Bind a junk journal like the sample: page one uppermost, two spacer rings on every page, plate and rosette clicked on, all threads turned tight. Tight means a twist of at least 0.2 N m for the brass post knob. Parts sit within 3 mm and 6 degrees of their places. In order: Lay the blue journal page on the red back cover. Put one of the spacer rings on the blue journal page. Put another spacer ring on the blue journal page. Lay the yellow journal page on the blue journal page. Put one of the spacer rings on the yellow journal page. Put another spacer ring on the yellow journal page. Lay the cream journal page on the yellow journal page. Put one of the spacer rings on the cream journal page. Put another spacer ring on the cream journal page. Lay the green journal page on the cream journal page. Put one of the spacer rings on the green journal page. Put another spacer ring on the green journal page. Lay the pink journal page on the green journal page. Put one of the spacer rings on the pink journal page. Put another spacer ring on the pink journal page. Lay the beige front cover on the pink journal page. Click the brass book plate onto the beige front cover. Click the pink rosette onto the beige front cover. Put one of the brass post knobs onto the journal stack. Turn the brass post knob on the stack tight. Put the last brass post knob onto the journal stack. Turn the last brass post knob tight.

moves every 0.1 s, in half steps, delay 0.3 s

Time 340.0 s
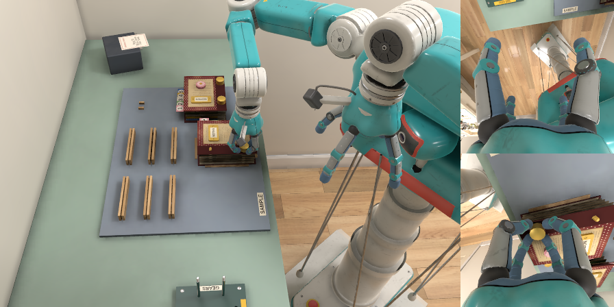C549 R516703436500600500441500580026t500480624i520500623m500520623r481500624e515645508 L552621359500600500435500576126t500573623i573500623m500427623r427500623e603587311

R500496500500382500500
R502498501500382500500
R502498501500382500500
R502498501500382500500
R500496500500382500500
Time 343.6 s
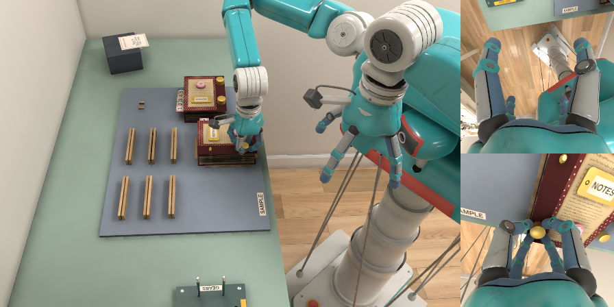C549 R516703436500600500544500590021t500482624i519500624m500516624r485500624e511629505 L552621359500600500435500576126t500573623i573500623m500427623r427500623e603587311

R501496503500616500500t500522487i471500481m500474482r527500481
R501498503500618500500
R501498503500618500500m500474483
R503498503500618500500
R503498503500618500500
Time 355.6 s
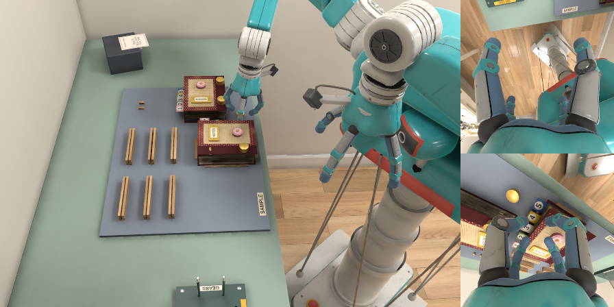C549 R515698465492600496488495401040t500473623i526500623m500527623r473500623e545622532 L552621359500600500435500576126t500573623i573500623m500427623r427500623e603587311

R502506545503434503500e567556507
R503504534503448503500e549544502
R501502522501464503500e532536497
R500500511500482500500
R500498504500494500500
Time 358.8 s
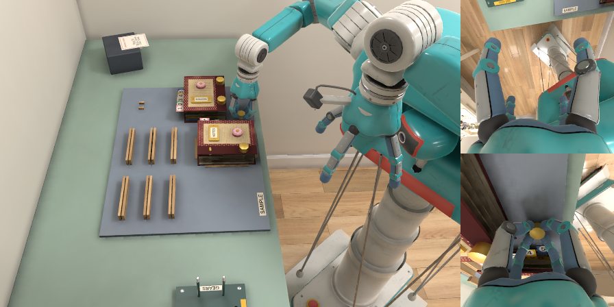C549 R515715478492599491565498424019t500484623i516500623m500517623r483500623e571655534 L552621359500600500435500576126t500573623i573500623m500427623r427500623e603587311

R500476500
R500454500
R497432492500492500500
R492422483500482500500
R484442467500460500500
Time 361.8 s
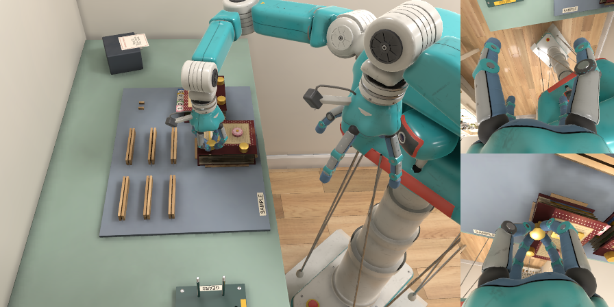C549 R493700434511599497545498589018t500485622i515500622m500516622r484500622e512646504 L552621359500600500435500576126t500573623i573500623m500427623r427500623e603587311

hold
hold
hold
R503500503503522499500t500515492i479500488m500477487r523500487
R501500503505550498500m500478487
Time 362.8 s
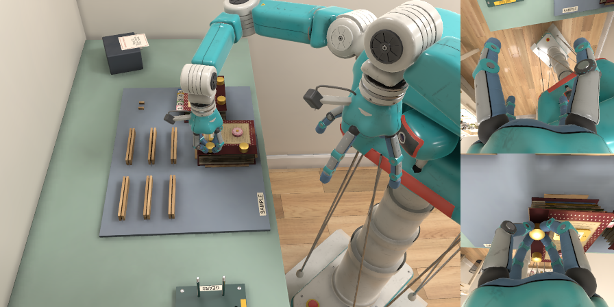C549 R492703434511599496572495569018t500485622i515500622m500517623r483500623e512648504 L552621359500600500435500576126t500573623i573500623m500427623r427500623e603587311

R502502505514616493500t500511495i485500492m500482490r517500491
R502502505514616493500
R502502505514616493500t500510495m500483490
R504502506514614493500
R504502506514614493500
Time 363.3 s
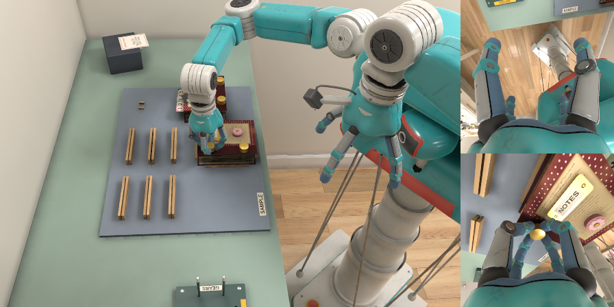C549 R492703434511599496595488472019t500485622i515500622m500517623r483500623e513650504 L552621359500600500435500576126t500573623i573500623m500427623r427500623e603587311

R504500506516616494500
R505500504516616494500t500509496i485501492m500482491r515501493e505520498
R505502504513616495500
R505502504513616495500
R505500504514616493500i484501491r515501493
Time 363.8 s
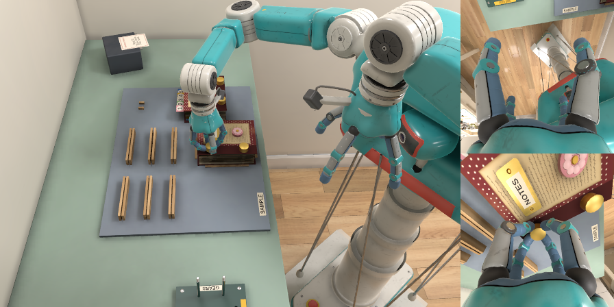C549 R493703434511599496522494403019t500486622i516500623m500518623r484500622e514653504 L552621358500600500435500576126t500573623i573500623m500427623r427500623e603587311

R505500504514614493500
R505502502514614493500i484501491r514501493
R504502502514616493500i483501491m500483491r514501493e498500499
R504500502514616493500t500510495i484501492r514501494
R504500502513616495500i484501492r514501494
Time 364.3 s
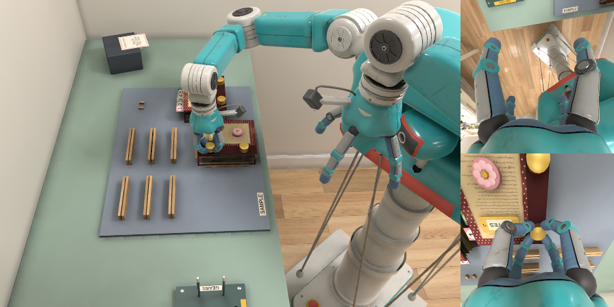C549 R493703434511599496426505433019t500485623i516500623m500517623r484500622e515657503 L552621358500600500435500576126t500573623i573500623m500427623r427500623e603587311

R504500502513616495500i484501492m500484492r514501494
R502500501513614495500i484501491r514501493e496492498
R502502501514614493500i484501491r514501493
R502502501513616495500t500511494i484501492r515501493
R502500501513616495500
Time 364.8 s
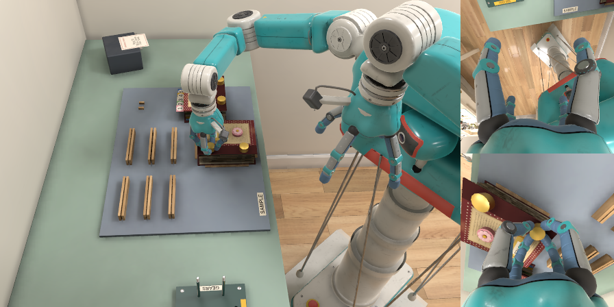C549 R493703434511599496406511532019t500484623i516500623m500517622r484500622e516659502 L552621359500600500435500576126t500573623i573500623m500427623r427500623e603587311

R502500501513606495500
R502502501508568497500
R502500501503526499500
Ri485501493r516501492
hold
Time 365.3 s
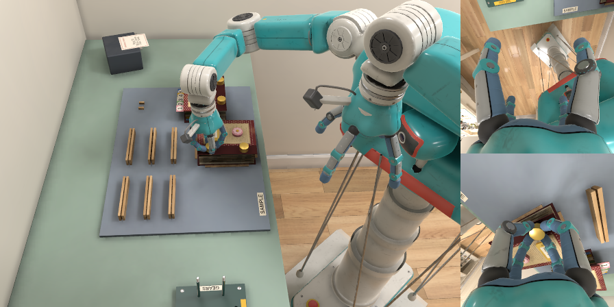C549 R493703434511599496480506598019t500484623i516500622m500516622r483500623e516660501 L552621359500600500435500576126t500573623i573500623m500427623r427500623e603587311

Rt500508496i489501495m500488495r512501494
R502500501498492499500t500503499i496500499m500496499r504500499
R503498503498484499500t500499500i501500500m500501500r499500500
R503498503498482499500t500498500i502500500m500502500r498500500
R504500502498478499500t500497500i503500500m500503500r497500500
R502498501496468500500t500496500i504500500m500504500r496500500
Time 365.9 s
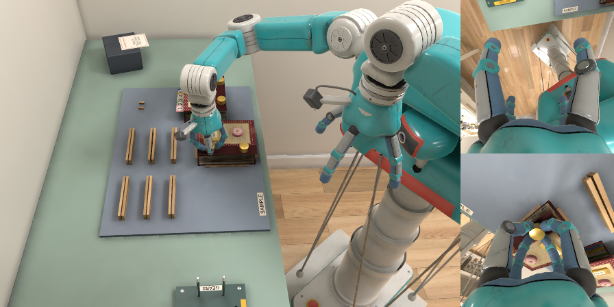C549 R492703434511599496489505599020t500484623i516500622m500517622r483500623e516661501 L552621359500600500435500576126t500573623i573500623m500427623r427500623e603587311

R502496501493454501500t500495500i505500500m500504500r496500500
R502496501489426504500
R500496500487398505500t500498500m500502501
R500498500487386505500i501500501r499500500
R499498502487384505500
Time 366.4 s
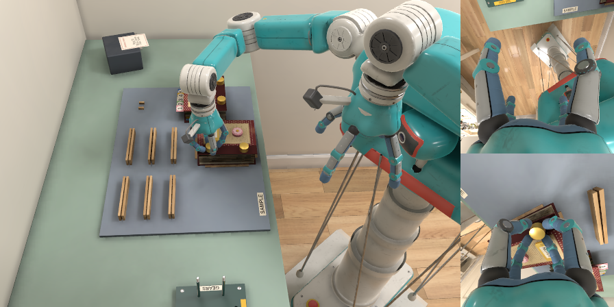C549 R493703434512599496463508593029t500478623i521500622m500521622r479500623e516660502 L552621359500600500435500576126t500573623i573500623m500427623r427500623e603587311

R502496501485384504500
R502496501485382504500
R502496501487382505500
R502498501487384505500
R500498500487384505500
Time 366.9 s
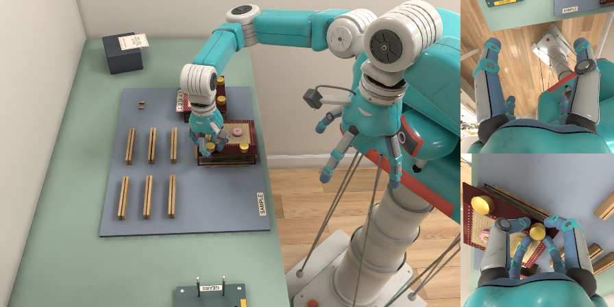C549 R493703434512599496401512506033t500476623i524500623m500523623r477500623e514654503 L552621359500600500435500576126t500573623i573500623m500427623r427500623e603587311

R500496500485382504500
R501496503487382505500
R501498503487382505500
R502498501487382505500
R502498501488384503500
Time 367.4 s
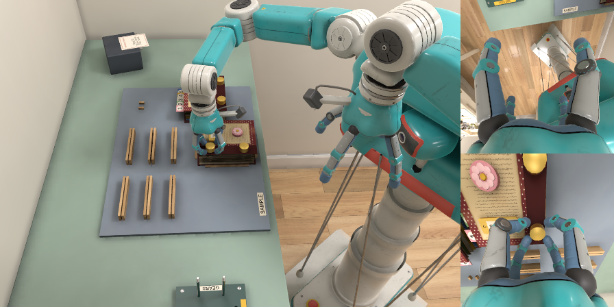C549 R493703434511599496440504420033t500476623i523500623m500523623r477500623e513651504 L552621359500600500435500576126t500573623i573500623m500427623r427500623e603587311

R502496501486384502500
R500496500485382504500
R502496501487382505500
R502496501487384505500
R502498501485384504500
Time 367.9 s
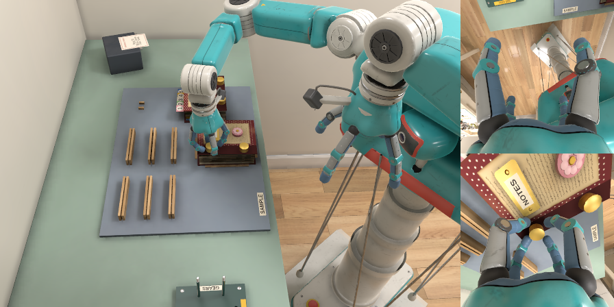C549 R493702434512599496542492410033t500476623i523500623m500523623r477500623e513648504 L552621359500600500435500576126t500573623i573500623m500427623r427500623e603587311

R502498501485382504500e500498500
R502498501487382505500
R502498501487382505500
R501496503487382505500
R501496503487390505500
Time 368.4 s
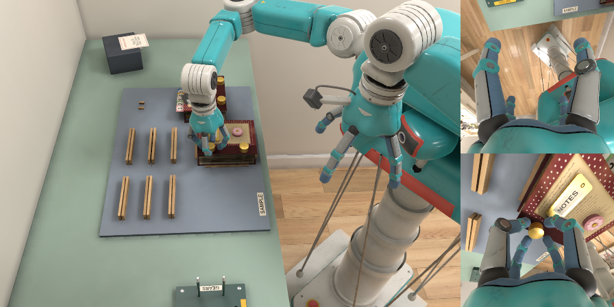C549 R493702434512599496599488496033t500476623i523500623m500523623r477500623e512645504 L552621359500600500435500576126t500573623i573500623m500427623r427500623e603587311

R502496501490432502500
R500498500496476500500
R500498500500496500500
hold
hold
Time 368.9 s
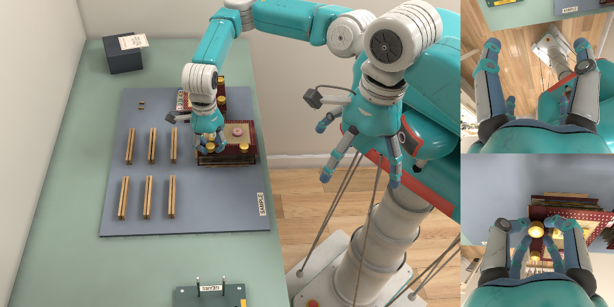C549 R493702435511599496561496579033t500476623i523500623m500523623r477500623e512644505 L552621359500600500435500576126t500573623i573500623m500427623r427500623e603587311

R502498501500508500500t500505500i495500500m500495500r505500500
R503498499502516501500t500506500i494500500r506500500
R503498499503516499500t500506500i494500500m500494500
R503498499503514499500t500501500i494500500m500494500r506500500
R502498501501514498500i499500499m500494499r506500499
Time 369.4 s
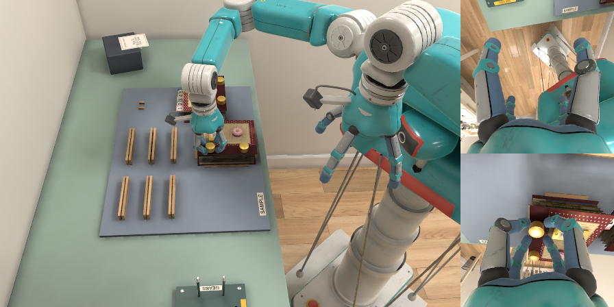C549 R493702434512599496561496579032t500477623i523500623m500522623r478500623e512644504 L552621359500600500435500576126t500573623i573500623m500427623r427500623e603587311

R502498501500516500500m500494500r506500500
R502498501503528499500t500505498i493500497m500497498r504500498
R501498503505544498500t500509496i487500495m500492496r508500495
R499498502510574498500t500511495i484500493m500489493r512500493
R501498503512602497500i485500494m500489494
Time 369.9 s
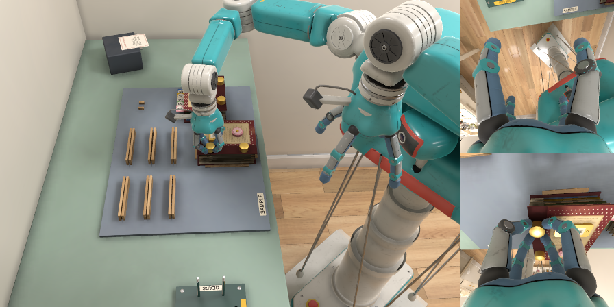C549 R494702434512599496572494569022t500480624i520500624m500515624r484500624e512644504 L552621359500600500435500576126t500573623i573500623m500427623r427500623e603587311

R501498503513614495500t500511496i485500494m500488494r514500493e503514499
R501498503513616495500t500512495i484500493m500486493r516500492
R501498503515616496500t500513494i482500491m500484491r518500490
R503498503515616496500
R503498503513616495500r517500491
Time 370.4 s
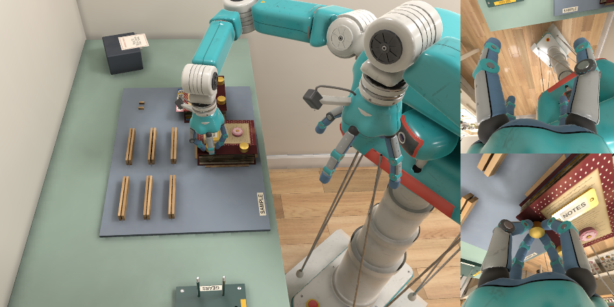C549 R493702434511599496599489502020t500482623i517500624m500515623r485500623e512646504 L552621359500600500435500576126t500573623i573500623m500427623r427500623e603587311

R504498506514618493500
R505498504514618493500
R505498504514616493500
R505498504514616493500
R505498504514616493500e504514500
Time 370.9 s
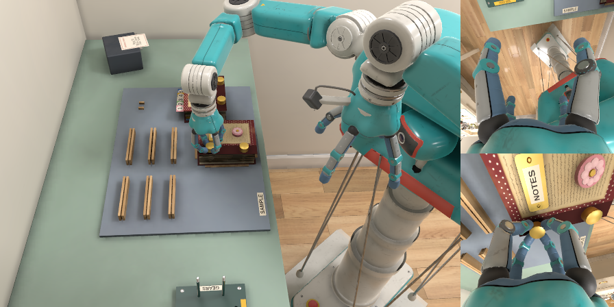C549 R493703434511599496548491413019t500482623i517500624m500515623r485500623e513648504 L552621359500600500435500576126t500573623i573500623m500427623r427500623e603587311

R507498503514616493500
R507498503514616493500
R507498503514618493500
R506498501514618493500i481499490r516499492
R506498501514616493500
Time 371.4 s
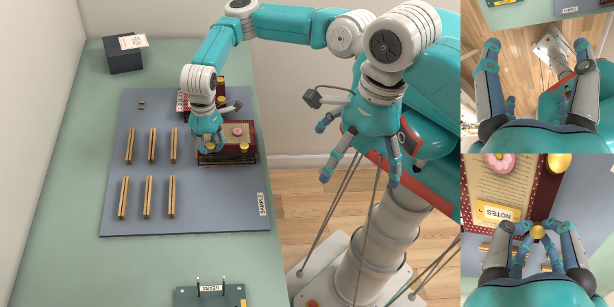C549 R492703434511599496446502416019t500482623i518500624m500514623r485500622e513651504 L552621359500600500435500576126t500573623i573500623m500427623r427500623e603587311

R506498501513616495500e506522496
R506498501513616495500
R504498500513616495500i481499490m500486493r515499493
R504498500512616492500
R504498500511616494500i481499490r516499492
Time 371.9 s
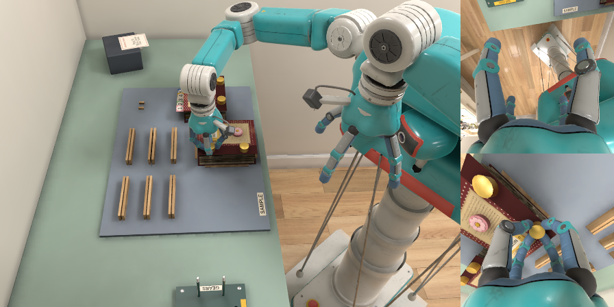C549 R492703434511599497401511509019t500482623i518500624m500514622r485500622e514654503 L552621359500600500435500576126t500573623i573500623m500427623r427500623e603587311

R503498499513618495500
R503498499513610495500
R503498499508568497500t500511495i484499493m500488495r515499493
R501498498503526499500i486499494m500490496r513499494
Ri485499492m500488494r515499492
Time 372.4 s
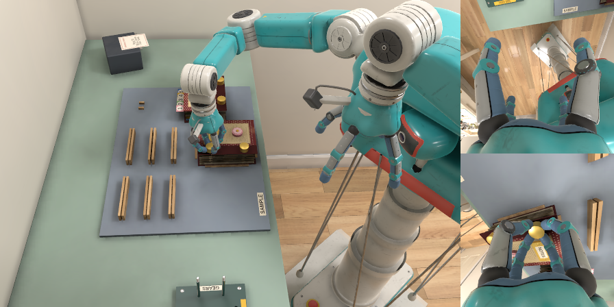C549 R493703434511599496462508592019t500482623i517500623m500514622r485500623e516659502 L552621359500600500435500576126t500573623i573500623m500427623r427500623e603587311

Rt500510495i486499493m500489495r514499493
R500498500498498499500t500508497i489499495m500491496r511499495
R500498500498492499500t500503499i496500499m500497499r504500499
R502498501498484499500t500499500i501500500m500501500r499500500
R503498499497480501500t500498500i502500500m500502500r498500500
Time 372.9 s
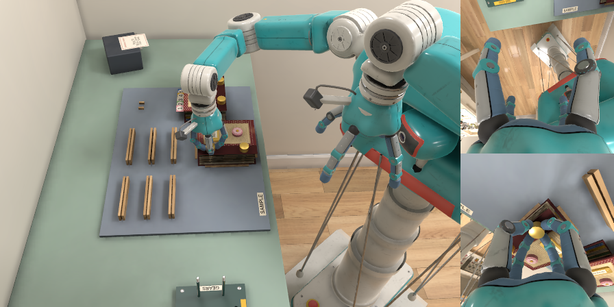C549 R493703434511599497492504600019t500482623i517500623m500515623r484500623e516660502 L552621359500600500435500576126t500573623i573500623m500427623r427500623e603587311

R501498498497480501500t500497500i503500500m500503500r497500500
R500498500496470500500t500496500i503500500m500504500r496500500
R502498501495454502500i504500500m500507500r494500500
R502498501492426503500t500499499
R502496501488400503500m500504500
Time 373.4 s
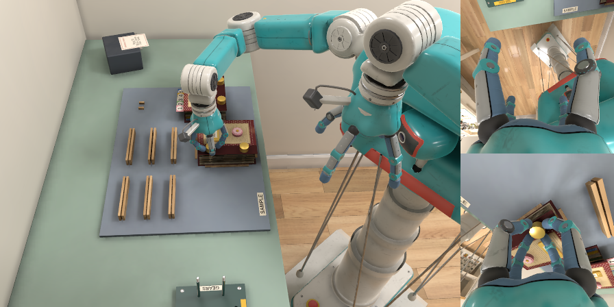C549 R493703434511599496479506598025t500479624i520500624m500517623r482500624e516660502 L552621359500600500435500576126t500573623i573500623m500427623r427500623e603587311

R499496502485386504500i500500499m500501500
R501498503485382504500r500500499
R502498501485382504500
R502496501487384505500
R502496501487384505500
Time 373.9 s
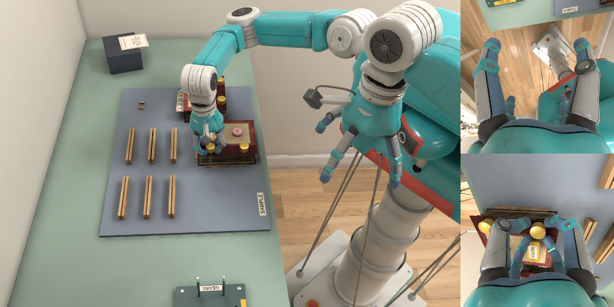C549 R493703434511599496419511557033t500477623i524500624m500524623r477500624e515656503 L552621359500600500435500576126t500573623i573500623m500427623r427500623e603587311

R502498501487382505500
R500498500485382504500
R500496500485382504500
R502496501487384505500
R502498501487384505500e498496499
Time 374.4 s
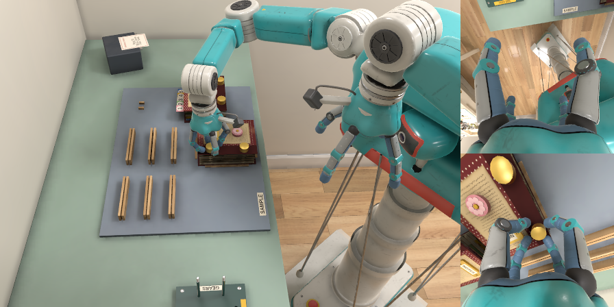C549 R493703434511599496412508453033t500477623i523500623m500523623r477500623e514652504 L552621359500600500435500576126t500573623i573500623m500427623r427500623e603587311

R502498501488382503500
R502498501488382503500
R502496501485382504500
R502496501485384504500
R502498501487384505500
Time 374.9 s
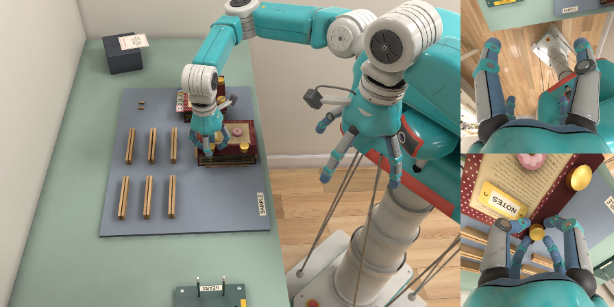C549 R493703434512599497511495401033t500477623i523500623m500523623r477500623e513649504 L552621359500600500435500576126t500573623i573500623m500427623r427500623e603587311

R502498501487382505500
R500496500485382504500
R502496501485382504500
R502498501487384505500
R502498501487384505500
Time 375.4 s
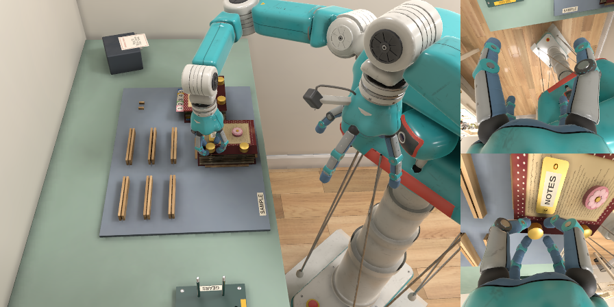C549 R494703434512599497588488454033t500477623i523500623m500523623r477500623e512646504 L552621359500600500435500576126t500573623i573500623m500427623r427500623e603587311

R502496501485382504500
R502496501487390505500
R502498501492432503500
R500498500497474501500
hold
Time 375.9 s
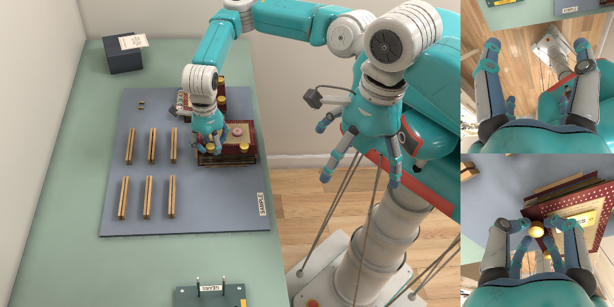C549 R494702434512599496575494566033t500477623i523500623m500523623r477500623e512644504 L552621359500600500435500576126t500573623i573500623m500427623r427500623e603587311

hold
R502498501500508500500t500504500i497500500m500496500r503500500
R502498501501516498500t500505500i496500500r504500500
R501498503503518499500t500505500m500495500e504512502
R499498502502516501500t500501500i496500500m500495500r504500500
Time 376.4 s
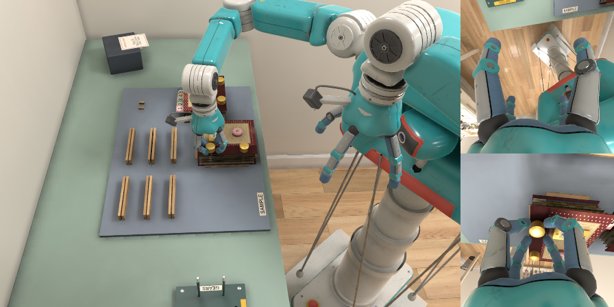C549 R494702434511599497560496580033t500477623i523500623m500523623r477500623e512644504 L552621359500600500435500576126t500573623i573500623m500427623r427500623e603587311

R502498501502514501500t500500499i496500500m500495500r504500500
R502498501503516499500i501500500m500495500r504500500
R502498501503526499500m500495500r504500500
R502498501505544498500m500497500r502500500
R499498502508574497500t500504499i492500498m500494497r505500498
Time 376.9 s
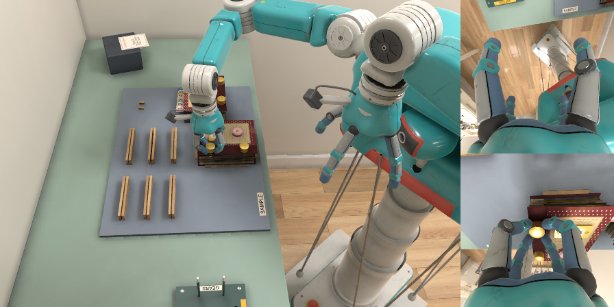C549 R494703434511599496570495571024t500480623i519500623m500517623r482500623e512645504 L552621359500600500435500576126t500573623i573500623m500427623r427500623e603587311

R499498502511600496500t500509497i487500495m500490494r510500495
R500498500513614495500i487500495m500490494r511500494
R502498501515616496500i489500495
R501498503515616496500i490500496
R501498503513616495500t500508496i489500495m500489494r512500494
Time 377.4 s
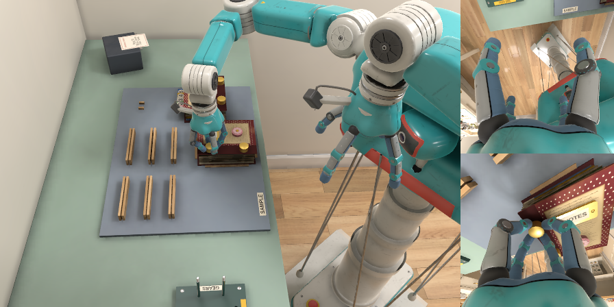C549 R494703434512599496599489513020t500480623i517500623m500514623r484500623e512646504 L552621359500600500435500576126t500573623i573500623m500427623r427500623e603587311

R503498503513618495500t500509495i488500494m500488493r514499493
R503498503515618496500t500510495i486500493m500486492r515499492
R505498504516616494500i485500493m500485492r516499492
R505498504514616493500r515499493
R505498504513616495500r515499493
